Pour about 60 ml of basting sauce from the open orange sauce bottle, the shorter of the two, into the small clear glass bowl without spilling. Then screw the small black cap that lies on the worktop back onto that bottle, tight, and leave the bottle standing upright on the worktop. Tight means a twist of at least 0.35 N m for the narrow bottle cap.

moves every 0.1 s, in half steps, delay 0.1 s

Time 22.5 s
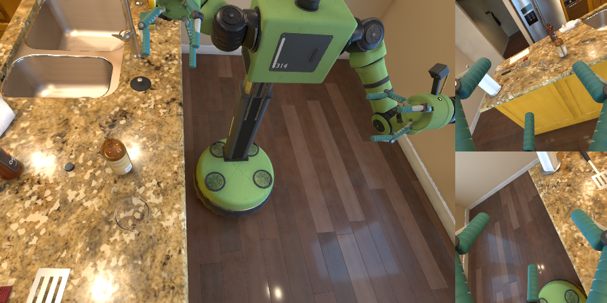C559 R480576347506550413400496491102e444581448 L591594337401508488489504599102e657647382

hold
R496510500504500505500
R488526498513502509500
R473556495526504520500
R456586493539506529500
R439612491546506537500
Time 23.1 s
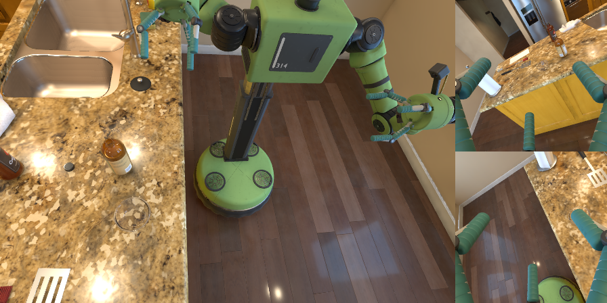C559 R478581346502557418401491491102e444578447 L591594337401508488489504599102e657647382

R423626492548506538500
R413632493542506536500
R407630497534506529500
R404628502524504524500
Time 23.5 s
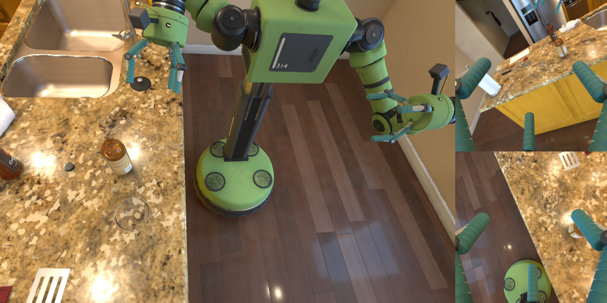C559 R466602345486575435404473490102e444574443 L592594337401508488489504599102e657647382

R404626507514502516500
R406624512501500507500
R410622516489500499500
R418618523478500491500
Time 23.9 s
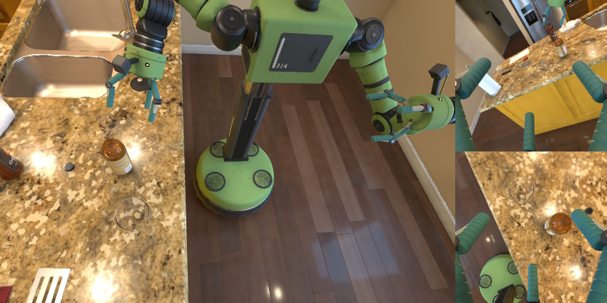C559 R450622345479578441407466488102e445578448 L592594337401508488489504599102e657647382

R428616530470500484500
R439610536464498479500
R450604539457496473500
R463584537460498477500e526534545
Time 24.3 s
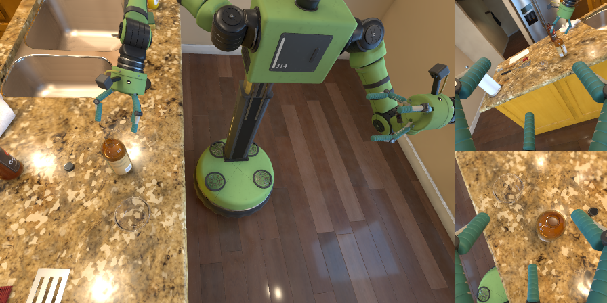C559 R437644351488567427404475492102e450586459 L591594337401508488489504599102e657647382

R473560531469500482500e521538538
R482538522477502488500e518556534
R489528517485500490500e519574533
R495526513485498490500e520570531
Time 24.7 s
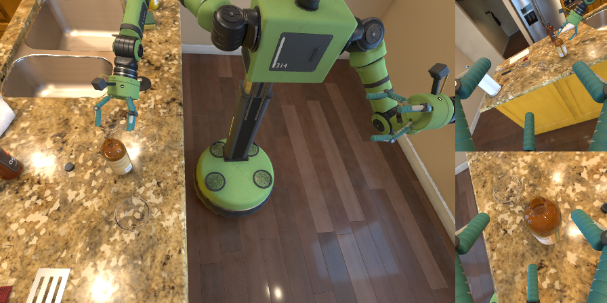C559 R434652355494556418402482496102e453594465 L591594337401508488489504599102e657647382

R498524512485496490500e515550519 Le500500500
R495526513485498490500e509524509 Le498500499
R494526515487498491500e503508504 Le498500499
R493524514487500491500e501508503
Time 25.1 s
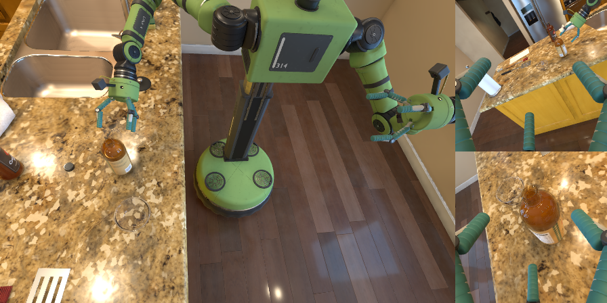C559 R433656357498549413401488496102e455601468 L591594337401508488489504599102e656647382

R497524514487500491500e501510503
R495522513484500492500e499508502
R494522515484500492500e498510499
R494520515484500492500e500512500
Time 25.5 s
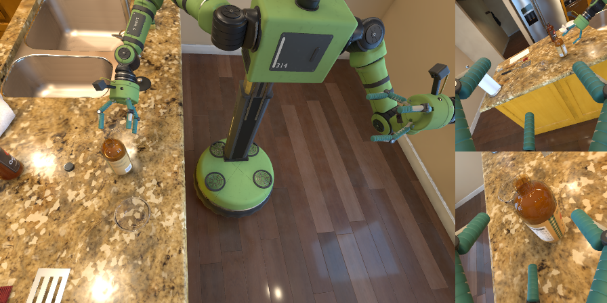C559 R433660360500542409400493496102e455602468 L591594337401508488489504599102e656647382

R494522515485500490500e502522501
R496524516483500489500e504528502
R497522514485500490500e499524497
Re502514501
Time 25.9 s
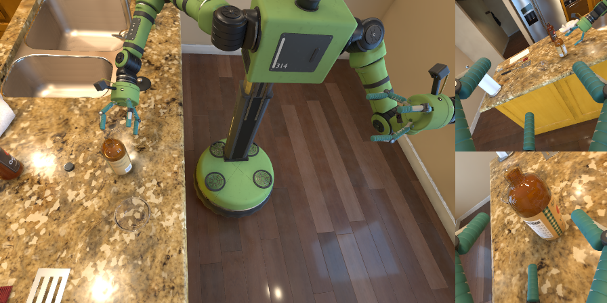C559 R432664362503534406400499497102e456606468 L591594337401508488489504599102e656647382

hold
hold
R500500500
hold
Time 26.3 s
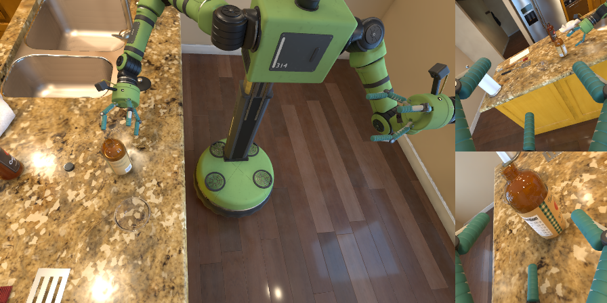C559 R432665363503531405400500497102e456607468 L592594337401508488489504599102e656647382

R499502497
R500512487
R503524472
R504538453499498502500
R505546437
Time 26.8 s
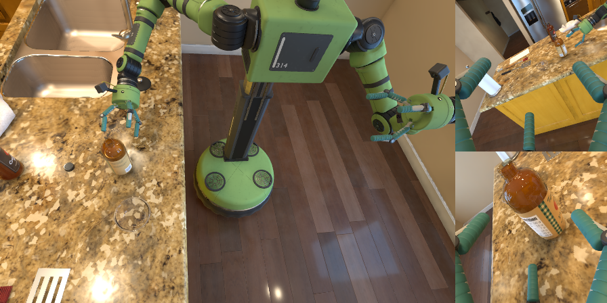C559 R432667361503531405400500497102e454611466 L592594337401508488489504599102e656647382

R506544429
R505536426
R504528428
R504524432
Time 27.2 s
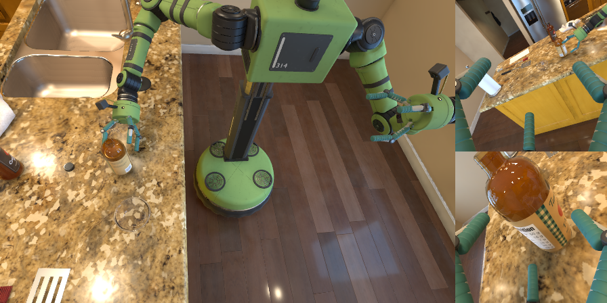C559 R433675348504530405400500496102e449620458 L591594337401508488489504599102e656647382

R503518443
R502514456
R499508475
hold
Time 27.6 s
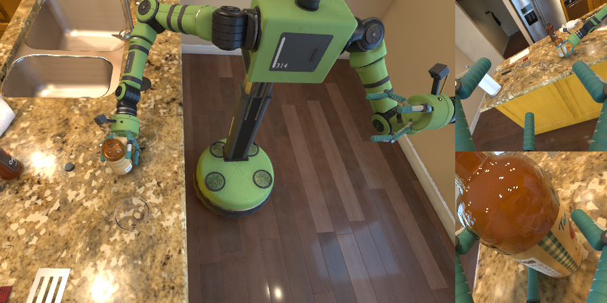C559 R433677340504531405400500496102e447625452 L591594337401508488489504599102e656647382

hold
R500500500500500500460
R500500500500500500460
R500500500500500500460
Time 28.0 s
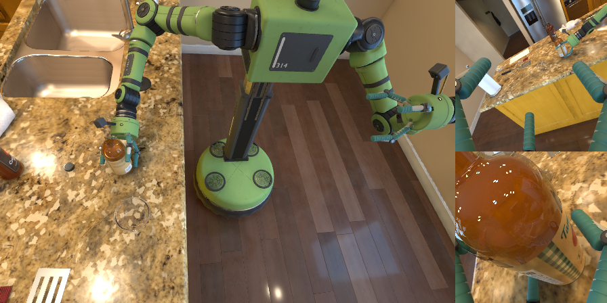C559 R433677339504531405400500496092e447625452 L592594337401508488489504599102e656647382

R501500498500500500460
R500500500500500500490
R501500498500500500490
R501500498502500501490
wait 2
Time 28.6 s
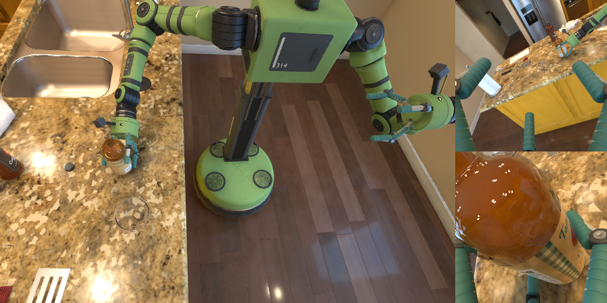C559 R433677339504531405400500496090e447625452 L591594337401508488489504599102e656647382

hold
R500500500
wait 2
R500490500500500500500 L487508495508498497500
R500478500 L469516491518496496500
R497454505504500505500 L439532484534494491500
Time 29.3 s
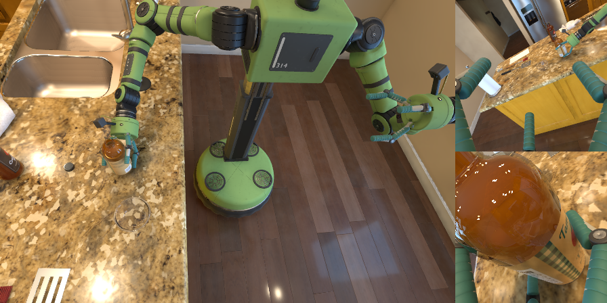C559 R433677339504531405400500496090e447624452 L591594337401509488488502599102e656647382

R493426510508498511500 L414544478547490488500
R487402511514496521500 L394554474556486484500
R485390499517494527500 L382560470558482483500
R490390468520494531500 L377562468555480481500e453488451
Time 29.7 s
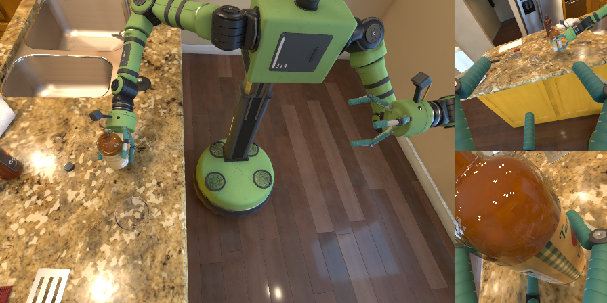C559 R431663341502538408401492494090e444608453 L574602333403521486481474595102e653645377

R495400432519494533500 L374566466551476484500
R502418400514494530500 L373566463547474484500
R506434379509496527500 L372564465541472485500
R509450370503498524500 L374564466536470487500
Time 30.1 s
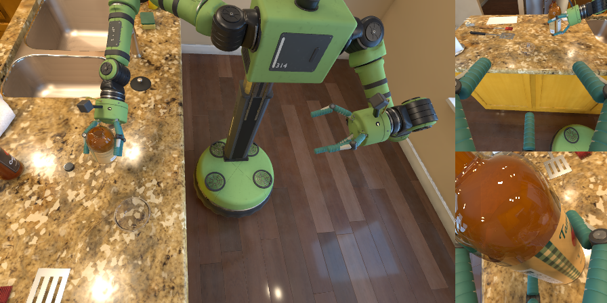C559 R430651330499547412403478490090e438590439 L556612327407533482467454582102e643643369

R508464367501500523500e471498379 L374564469533468488500
R508482367497502523500e474530385 L374564469527464491500
R505502374492502523500e479560392 L374562469524462492500
R499530398485504524500e484576413 L381560472518462496500
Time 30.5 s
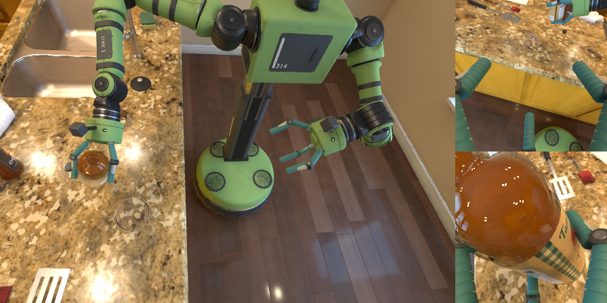C559 R432647306492547412407464489090e433592420 L532624321415544472449442563102e628643363

R493552427481508524500 L391554475514464498500
R488568467478508525500 L413544482509470500500
R488572498480508526500 L435532486506476501500
R489568517484504530500 L462520491502484501500
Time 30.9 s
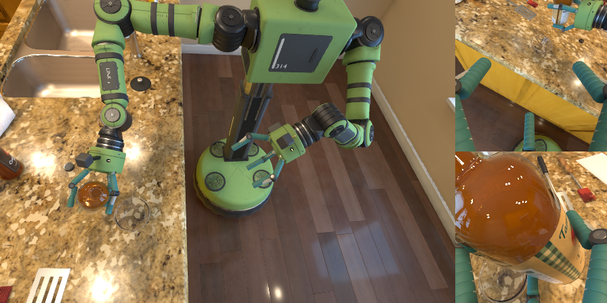C559 R431656296484538409412453496090e432603410 L517631317421548462439439550102e614645363

R490558520492502537500
R494544512498500542500
R492536507504500545500 L500500500
R494528503505500539500
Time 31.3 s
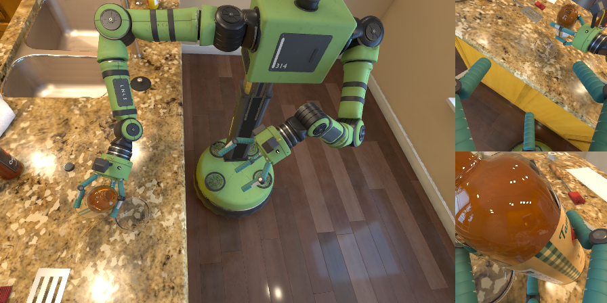C559 R429666299476530407423436499090e433605404 L514633316423548458436438546102e611646364

R496518503504500531500
R496510503503502520500
hold
hold
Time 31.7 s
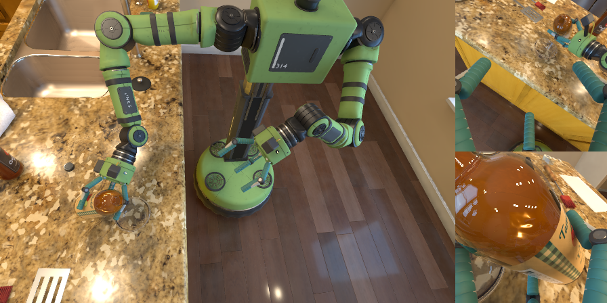C559 R428670299471527408435424498090e434607401 L513633316423548458436438546102e611646364

hold
hold
hold
hold
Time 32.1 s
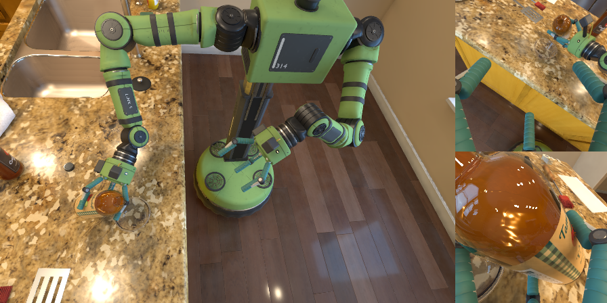C559 R428670299471527408435424498090e434607401 L514633316423548458436438546102e611646364

L503498504
R501494503
hold
hold
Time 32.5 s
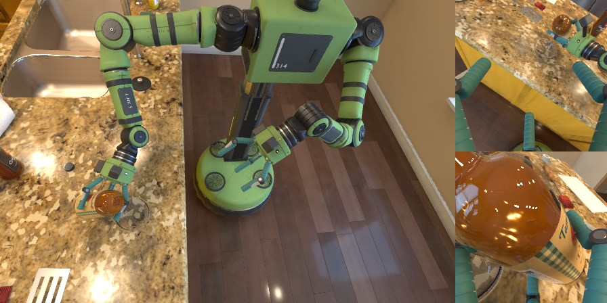C559 R428670299471527408435424498090e433606401 L514633317423548458436438546102e611646364

hold
hold
hold
hold
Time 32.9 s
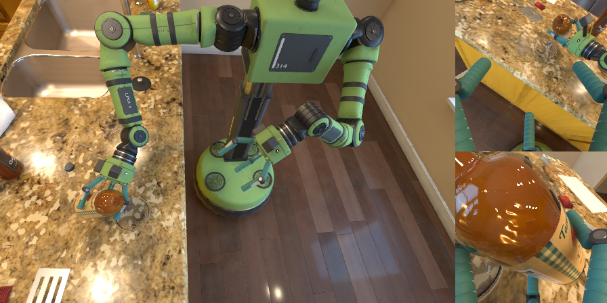C559 R428670299471527408435424498090e433606402 L514633317423548458436438546102e611646364

hold
hold
hold
hold
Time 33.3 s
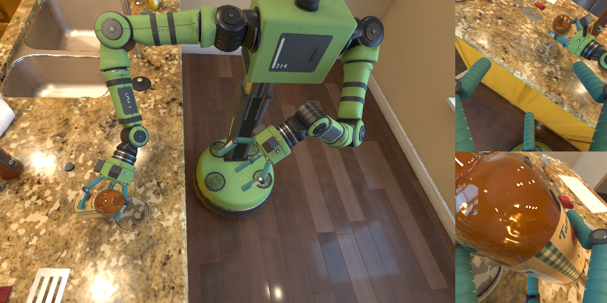C559 R428670299471527408435424498090e433606402 L514633317423548458436438546102e611646364

hold
hold
hold
hold
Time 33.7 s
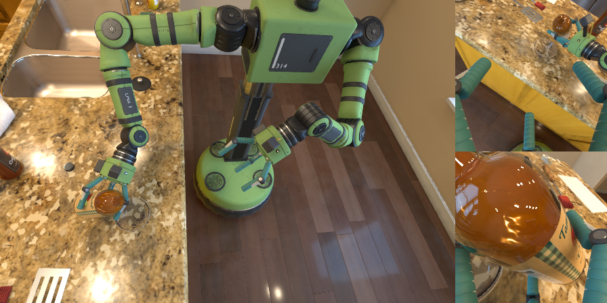C559 R428670299471527408435424498090e433606402 L514633317423548458436438546102e611646364

hold
hold
hold
hold
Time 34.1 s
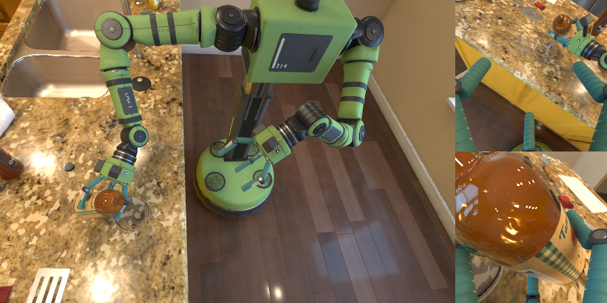C559 R428670299471527408435424498090e433606402 L514633317423548458436438546102e611646364

hold
hold
hold
hold
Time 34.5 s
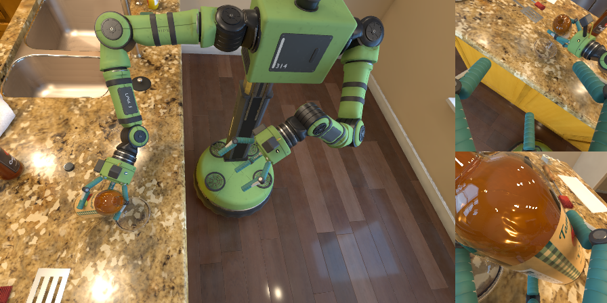C559 R428670299471527408435424498090e433606402 L514633317423548458436438546102e611646364

hold
R494500503501498516500
R488504505502498530500
R481508506505498543500
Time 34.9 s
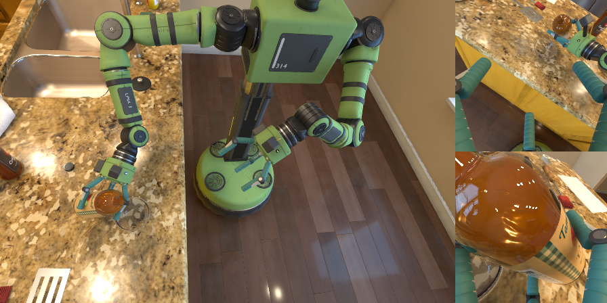C559 R428670299470526408438422497090e434607401 L514633317423548458436438546102e611646364

R479506505504500545500
R480500503506500546500
R480496503506500546500
R485490503506500546500
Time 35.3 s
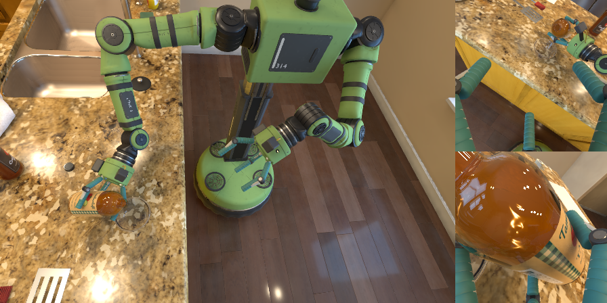C559 R424671300465521409460409495090e434608398 L514633317423548458436438546102e611646364

R485486503505502543500
R489486503502502530500
hold
hold
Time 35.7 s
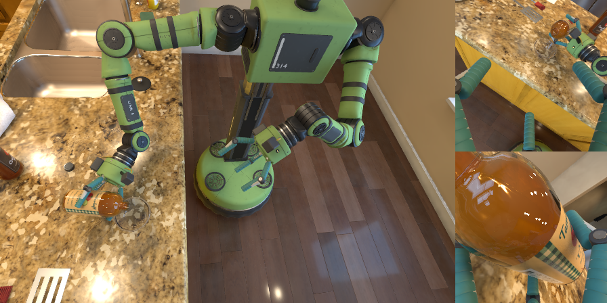C559 R422670300460515409481402493090e435609397 L514633317423548458436438546102e611646364

hold
hold
R499492502502500510500
R499488502502500517500
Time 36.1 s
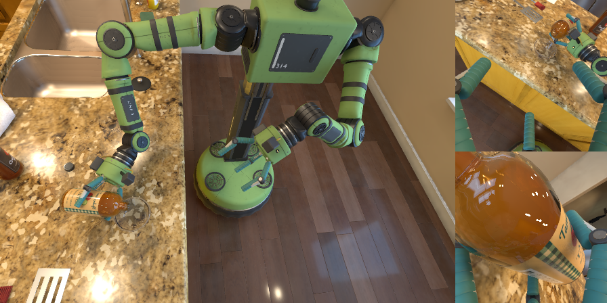C559 R422670300460514409482402493090e435609397 L514633317423548458436438546102e611646364

R499488502502500517500
hold
hold
hold
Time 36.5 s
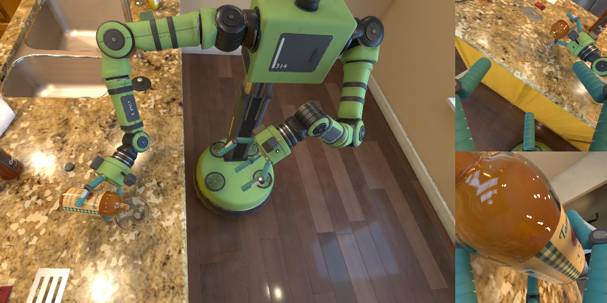C559 R421668300459512410490401491090e435609397 L514633317423548458436438546102e611646364

hold
R499496502499500502500
R499492502501500507500
R497490501502500510500
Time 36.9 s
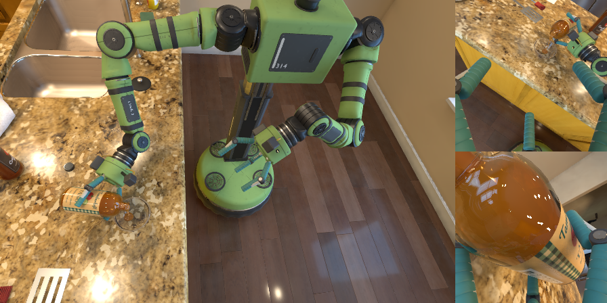C559 R421668300459512409491401492090e435609397 L514633317423548458436438546102e611646364

R499490502502500510500
hold
hold
hold
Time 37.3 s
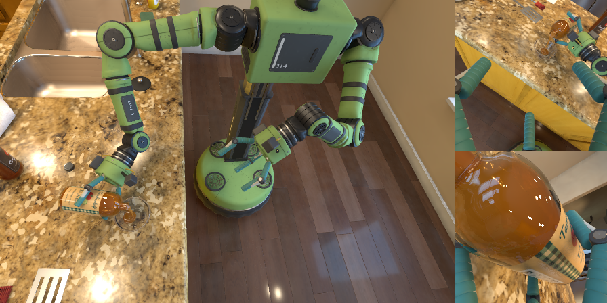C559 R421667300459510410495401491090e435609397 L514633317423548458436438546102e611646364

hold
R500496500499500502500
R499496502501500503500
hold
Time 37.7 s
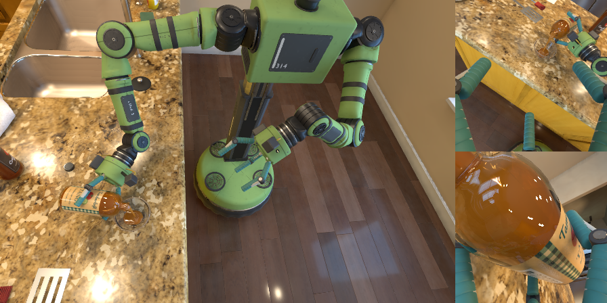C559 R421667300458510410496400491090e435609397 L514633317423548458436438546102e611646364

R501496503501500503500
hold
hold
hold
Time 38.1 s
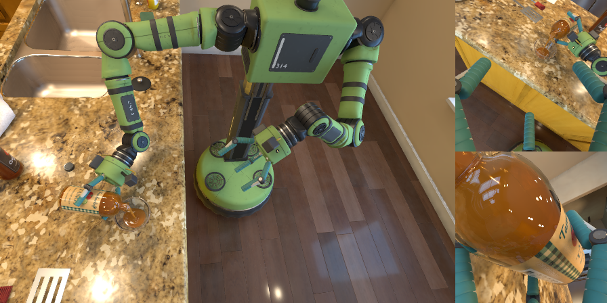C559 R421667300458510410497400491090e435609397 L514633317423548458436438546102e611646364

hold
R502496501
R500494500501500503500
hold
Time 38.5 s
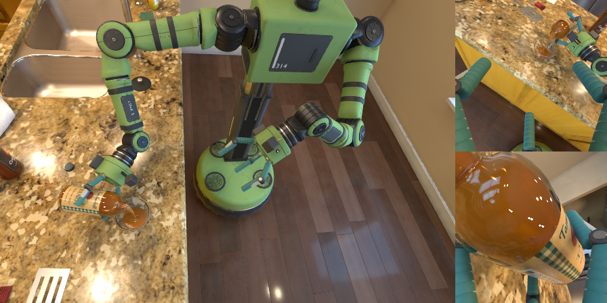C559 R421667300458510410498400490090e435609397 L514633317423548458436438546102e611646364

hold
hold
hold
hold
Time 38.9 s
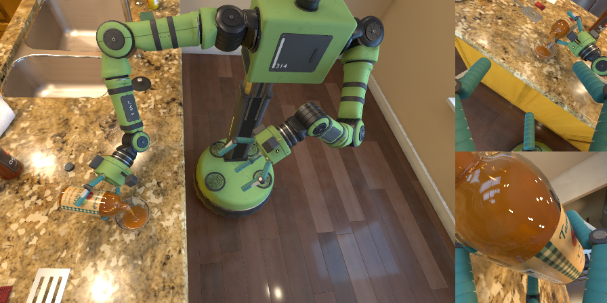C559 R420667300458510410499401490090e435609397 L514633317423548458436438546102e611646364

R501494503500500504500
R501492503501500507500
hold
R502494501500500504500
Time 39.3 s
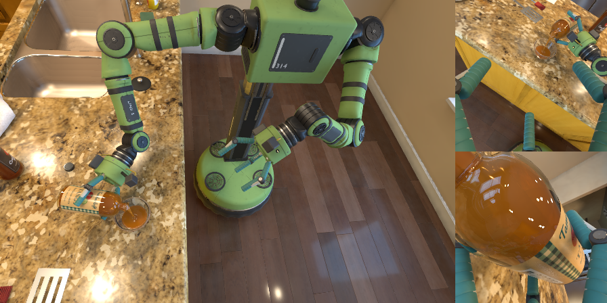C559 R420666300458509410501401490090e435609397 L514633317423548458436438546102e611646364

hold
hold
hold
hold
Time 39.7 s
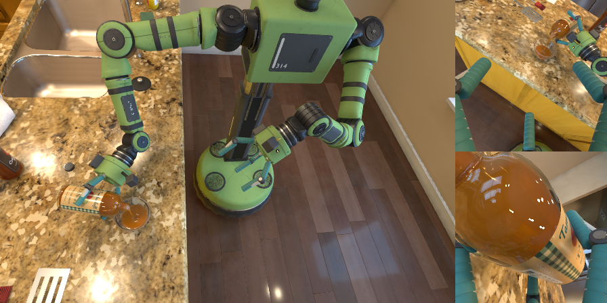C559 R420666300458508410503401490090e435609397 L514633317423548458436438546102e611646364

hold
hold
hold
hold
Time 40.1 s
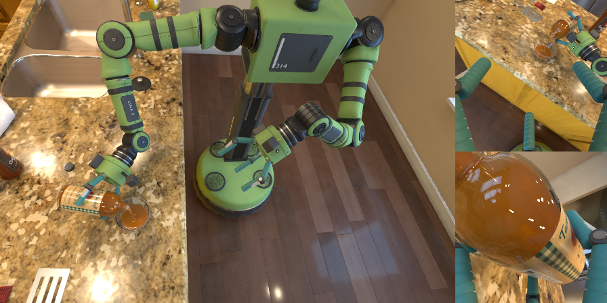C559 R420666300458508410503401490090e435609397 L514633317423548458436438546102e611646364

hold
hold
hold
hold
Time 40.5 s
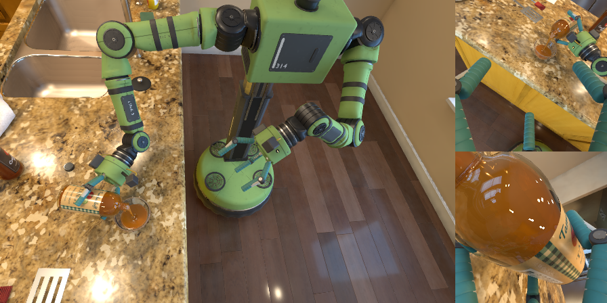C559 R420666300458508410503401490090e435609397 L514633317423548458436438546102e611646364

hold
hold
hold
R504506502497500485500
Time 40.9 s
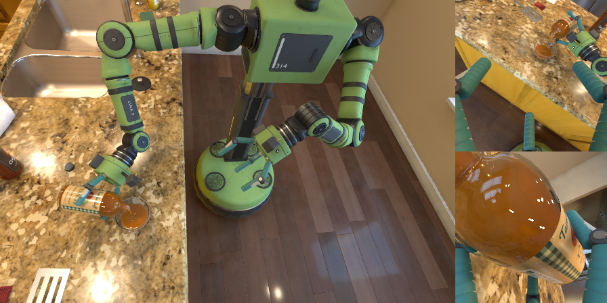C559 R420666300458508410503401490090e435609397 L514633317423548458436438546102e611646364

R506514501496500469500
R512522499496500455500
R514520498495500453500
R516516499495500453500
